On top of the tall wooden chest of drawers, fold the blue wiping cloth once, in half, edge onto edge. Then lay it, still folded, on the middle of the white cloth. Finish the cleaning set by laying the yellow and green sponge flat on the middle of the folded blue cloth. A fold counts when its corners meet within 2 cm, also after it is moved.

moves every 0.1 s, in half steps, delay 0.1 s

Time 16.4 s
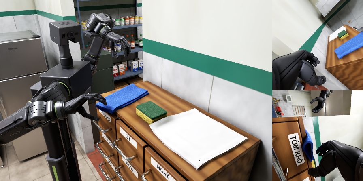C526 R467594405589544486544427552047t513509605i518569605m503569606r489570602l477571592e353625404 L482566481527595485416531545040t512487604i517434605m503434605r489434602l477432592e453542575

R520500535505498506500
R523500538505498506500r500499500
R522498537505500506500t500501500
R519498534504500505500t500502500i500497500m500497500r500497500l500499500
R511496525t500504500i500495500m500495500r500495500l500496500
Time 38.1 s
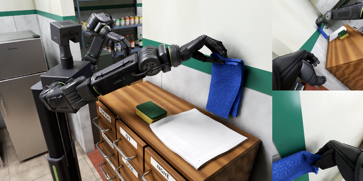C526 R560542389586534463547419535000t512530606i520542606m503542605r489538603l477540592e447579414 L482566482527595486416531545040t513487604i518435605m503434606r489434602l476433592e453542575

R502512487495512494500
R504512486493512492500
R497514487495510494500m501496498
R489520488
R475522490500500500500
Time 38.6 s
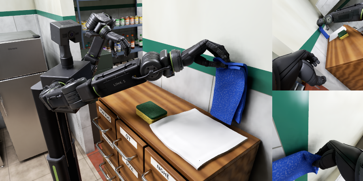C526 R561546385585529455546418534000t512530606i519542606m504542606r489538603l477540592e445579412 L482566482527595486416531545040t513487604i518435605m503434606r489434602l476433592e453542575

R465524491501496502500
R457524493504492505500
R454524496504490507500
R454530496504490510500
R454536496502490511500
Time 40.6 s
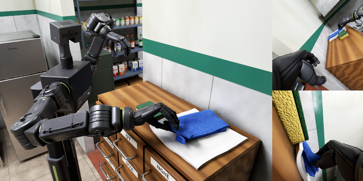C526 R524586367582551474557430542000t512530606i520543606m504542605r489538603l477540592e408603388 L482566482527595486416531545040t513487604i518435605m503435606r489434602l476433592e453542575

hold
hold
R497498503
hold
R497498503498500501500 L498498501499500498500
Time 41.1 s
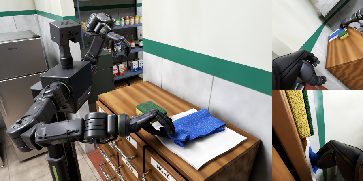C526 R523589366582551474557430543000t512530606i519543606m504542605r489538603l477540592e407604388 L482566482527595486416531545040t513487604i518435605m503434606r489434602l476433592e453542575

R498494504498504504500 L505490488495500497500
R498488507498508507500 L515480471490502495500
R499482508498510510500 L526468448484502490500
R501480507498512510500 L536458431478502487500
R501480507498512510500 L542452421474504486500
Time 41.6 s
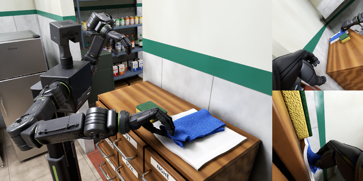C526 R523587366578555470562433541000t512530606i519542606m504542605r489538603l477540592e407602388 L485562475531593479418537544040t513487604i518435605m503434606r489434602l476433592e454542569

R500480506497512508500 L544450416474504486500
R500480506495512510500 L545448415473504484500
R498480507496512511500 L545448415473504484500
R499482508498512510500 L544448414471504483500
R499484508498512510500 L545450415470504484500e517532416
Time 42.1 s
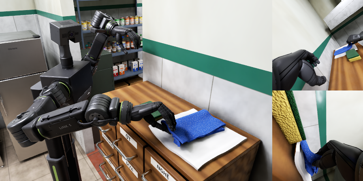C526 R523584366571560462571439536000t512530606i519542606m504542605r489538603l477540592e409598389 L496551455539584462424553537040t513487604i518435605m503434606r489434602l476433592e456545554

R498490507498512510500e507480505 L544450416473504484500e514536416
R498494504497512508500 L543454422474502486500
R497498505497512508500 L534462436478502487500
R495500504497512508500 L523472453482502489500
R495500504498512510500 L511482477
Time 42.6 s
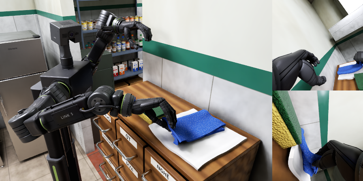C526 R523583366562564454578445529000t512530606i519542606m504542605r489538603l477540592e410595390 L506540436546571446431566528040t513487604i518435605m503434606r489434602l476433592e458551538

R495500504498512510500
R495506507498510507500
R497514505498506504500 L498498504
R495524504
R494526500498502501500
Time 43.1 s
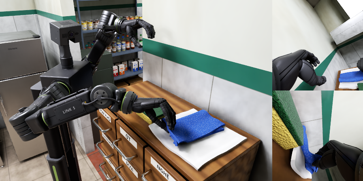C526 R522584366556566450582449525000t512530606i519542606m504542605r489538603l477540592e410595390 L507539435547569444432568526040t513487604i518435605m503434606r489434602l476433592e457552536

R494518500
hold
R497500505
hold
hold
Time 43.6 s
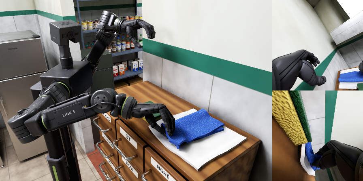C526 R522588365555566449583450525000t512530606i519542606m504542605r489538603l477540592e409596390 L507539434547569444432568526040t513487604i518435605m503434606r489434602l476433592e457552536

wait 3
L495498504
R498498504
hold
hold
L495500504
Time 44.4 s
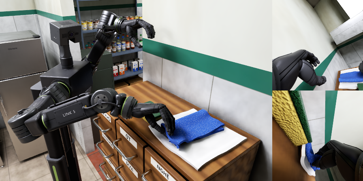C526 R522588366555566449583450525000t512530606i519542606m504542605r489538603l477540592e409596390 L507539434547569444432568526040t513487604i518435605m503434606r489434602l476433592e457552536

hold
Rt502516495i498491497m500498499r500501500l500501500
R498494504t501509497i498498499m500503500r500506500l499505500
Rt501504498i498503499m500505500r500508500l500508500
R497492505t501496499i499512501m500511500r500510500l500514500
R495492504t502502499i499505499m499504500r500505500l500505500
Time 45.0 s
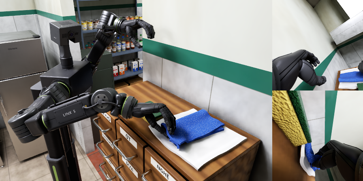C526 R522587366555566449583450525003t511529605i518545606m504545605r489545602l476546592e410596390 L507539434547569444432568526040t513487604i518435605m503434606r489434602l476433592e457552536

R495492504t502497499i499508498m500507500r500508500l500507500
R487490501i499503499m500503500r500505500
R469488495t500492500i500508500m500508500r501508500l501508500
R455482494503498503500t500495500i500504501m500504500r500504500l501505500
R451472498511492509500t500491500i500507500m500508500r500508500l500508500
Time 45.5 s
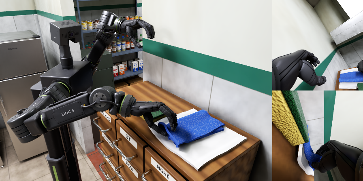C526 R518585364555566449583450525021t513523604i517557605m503556605r489556602l477558592e407596389 L507539434547569444432568526040t513487604i518435605m503434606r489434602l476433592e457552536

R458466510517486517500t500495500i500504500m500504500r500505500l500505500
R469460522521480521500t500491500i500508500m500508500r500509500l500508500
R480456531524476524500t500496500i500503500m500503500r500504500l500503500
R485454534527476527500t500492500i500507500m500507500r500507500l500507500
R487458540527476527500t500497500i500504500m500504500r500503500l500504499
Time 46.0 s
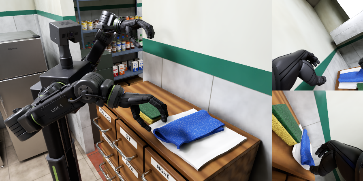C526 R512579368550580466586458529037t513515604i517564605m503564605r489565603l477566592e411591391 L507539434547568444432568526040t513487604i518435605m503434606r489434602l476433592e457552536

R488466547527476527500t500492500i500508500m500508500r500508500l500508499
R489478560528476526500t500497500i500503500m500503500r500503500l500503500e542458524
R494492575528476526500t500492500i500507500m500507500r500507500l500506499e538466522
R499502586525476526500t500497500i500503500m500503500r500503500l500502500e536476519
R503508591525476526500t500492500i500508500m500508500r500508500l500506498e533480519
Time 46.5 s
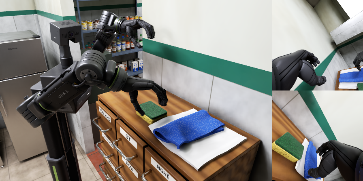C526 R510574382534594495587470538056t513505604i517573605m503574605r489574603l477576591e419583396 L507539434547569444432568526040t513487604i518435605m503434606r489434602l476433592e457552536

R502510584523478523500t500497500i500503500m500503500r500503499l501501500e526480517
R501510568519484518500t500492500i500507500m500507500r500507499l500506498e518480514
R498506547513488512500t500491500i500508500m500508500r500508500l500507497e512488511
Re511490506
Rm500504500
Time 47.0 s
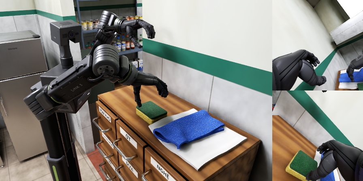C526 R510577396522597511586476545078t512494604i517585605m503584605r489585602l477584588e422579398 L507539434547569444432568526040t513487604i518435605m503434606r489434602l476433592e457552536

R497498505i500501500
hold
hold
R500516506
R500532506t500501500i500499500
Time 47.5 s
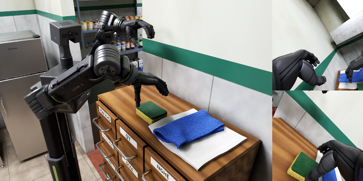C526 R510577396522597511586476546080t513493604i517586605m503585605r489586602l477585587e422579398 L507539434547569444432568527040t513487604i518435605m503434606r489434602l476433592e457552536

R498546507
R497550505t500501500
R498548507m500499500
R498540507500502500500
R498526507
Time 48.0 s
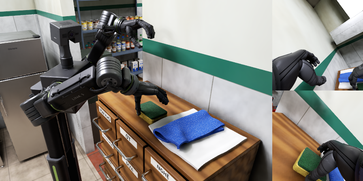C526 R511587397522597511586476545078t513494604i517585605m503585605r489586602l477585587e419585395 L507539434547569444432568527040t513487604i518435605m503434606r489434602l476433592e457552536

hold
hold
Rt500503500i500497500m500497500r500498500l500498501
Rt500509500i500491500m500492500r500492500l500493503
Rt500512500i500488500m500488500r500489500l500491504
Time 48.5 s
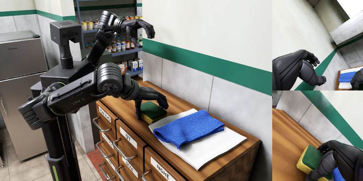C526 R511589397522597511586476545070t513498605i517580605m503581605r489583602l477582589e418586394 L507539434547569444432568526040t513487604i518435605m503434606r489434602l476433592e457552536

Rt500502500i500499500m500499500r500493500l500495502
Rt500507500i500497500m500498500r500493500l500494501
Rt500513500i500494500m500496500r500494500l500495501
Rt500515500i500492500
Rt500513500i500494500m500495500r500495500l500500499
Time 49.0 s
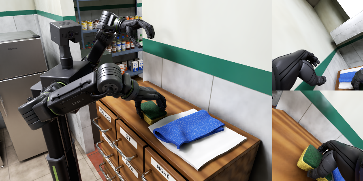C526 R511589397522597511586476545052t513508605i517572605m503574605r489573602l477570593e418586394 L507539434547569444432568526040t513487604i518435605m503434606r489434602l476433592e457552536

Rt500512499i500494500m500495499r500494500l500499499
Rt500511499i500493500m500495500l500499499
Rt500511499m500495500r501494500l499499498
Rt499507499r501494500l499499498
R497494503t499504500i500497500r500494500l499498498
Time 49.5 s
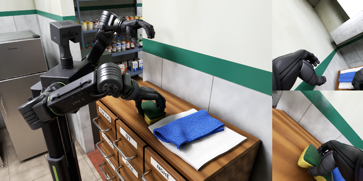C526 R511589397522597511586476545045t514512605i517569606m503570605r490569603l477566592e418586394 L507539434547569444432568526040t513487604i518435605m503434606r489434602l476433592e457552536

R495476507m500497500r500494499l500498499
R494454508t499503500
R500440506500510500500t499503500
R507438502500520497500i500498500m500499500e513462518
R519454494499530496500r500497500
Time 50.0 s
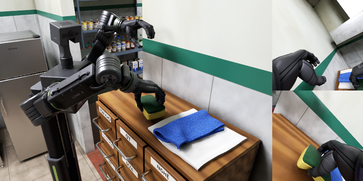C526 R512579397523597510589475538049t514507605i517569606m503569606r489566602l477564591e420582396 L507539434547569444432568526040t513487604i518435605m503434606r489434602l476433592e457552536

R527476485498538494500t499504500i500499500
R530492479498542494500
R531496478499544493500
R531498478499544493500t499507499i501498499
R533496479499544493500t499511499i500496499m500498499
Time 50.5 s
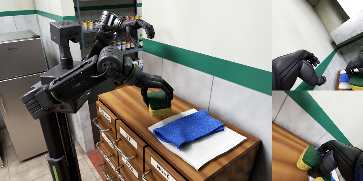C526 R518578392528596502595472512050t513506605i517569605m503569606r489566602l477564591e420579398 L507539434547569444432568527040t513487604i518435605m503434606r489434602l476433592e457552535

R533496479498544494500
R533496479498544494500t499508499i500497500
R533496479498544494500t499506500i500498500
R533496479498544494500t499505500e521478521
R533498479498544494500t499504500i500499500m500499500e527476524
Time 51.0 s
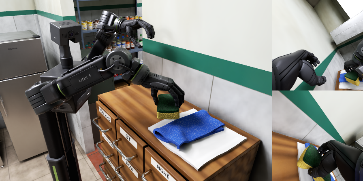C526 R526577386530595491593468480048t513508605i517568605m503568605r489566602l477564591e424575401 L507539434547568444432568526040t513487604i518435605m503434606r489434602l476433592e457552536

R533498479498544494500e532476528
R533498479498546494500t499505500
R533496479498546494500t499505500
R533496479498544494500t499505500
R534498478498544494500t499505500
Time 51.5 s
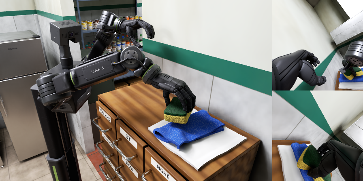C526 R534577380529593480579465451050t513507605i517569605m503569605r489566602l477564591e432570408 L507539434547569444432568526040t513487604i518435605m503434606r489434602l476433592e457552536

R534498478498544494500
R531502481499542496500
R524516487503532500500i501499500
R515532492507522505500m501500500
R507540496509512508500
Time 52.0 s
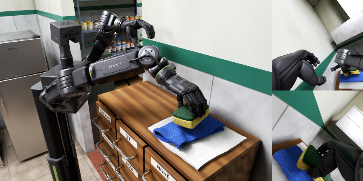C526 R541580375524594474562465430050t513506605i518569605m503569605r489566602l477564591e444571417 L507539434547569444432568526040t513487604i518435605m503434606r489434602l476433592e457552535

R502538499511506509500
R498524501i500499500m500499500
R495512504
Ri500498500
hold
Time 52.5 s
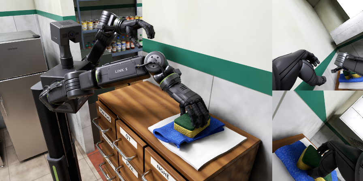C526 R541585375519596478562471427051t513506605i518570605m503570605r489566602l477564591e447573418 L507539434547569444432568527040t513487604i518435605m503434606r489434602l476433592e457552536

Rt500506500m500498500
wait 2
Ri500499500m500499500r500498500l500501500
Rt499502500i500501500m500502500r500503500l500504501
Rt499499500i500504500m500505500r500507500l500509500
Rt499498500i500505500m500505500r501508499l500510500
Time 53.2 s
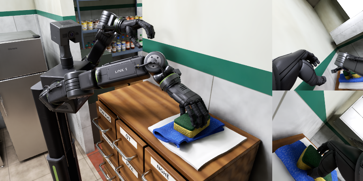C526 R541585375519596478562471427053t514505605i518571605m503571605r489569603l477568592e447573418 L507539434547569444432568527040t513487604i518435605m503434606r489434602l476433592e457552536

Rr501506499
Ri500502500m500502500
Rt499498500i500504500m500504500r500505500l500504499
Ri500504500
Rt499495500i500505500m500506500r500506500l500505498
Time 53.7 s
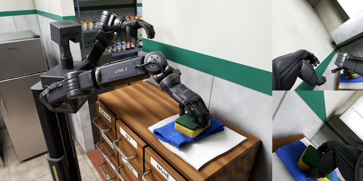C526 R541585375519596478562471427064t513501605i518577605m503578605r490579602l477578591e447573418 L507539434547569444432568526040t513487604i518435605m503434606r489434602l476433592e457552535

R497496505i500503500m500503500r500502500
R497494505t500496500i500503500m500503500r500502500l500504498
R497492505
R495492504i500502500m500502500r500502500l500502499
R495492504
